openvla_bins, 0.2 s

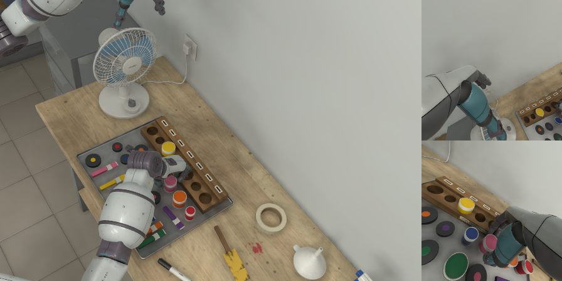R -146 143 1525, -12 61 79, 80 -41 43, 52, tips 21 22 153, 33 94 155, 9 95 154. L -208 -367 1246, -12 60 79, -80 42 -44, 119, tips 21 14 152, 30 -130 154, 6 -130 154. Base. Camera 1371, 12 -60 -79

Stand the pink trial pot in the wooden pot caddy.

128 128 128 128 128 128 91 128 130 128 128 125 128 128 125 128 128 128 128 128 128 128 255 128 128 128 128 128 128 128 128 128 128 128 128
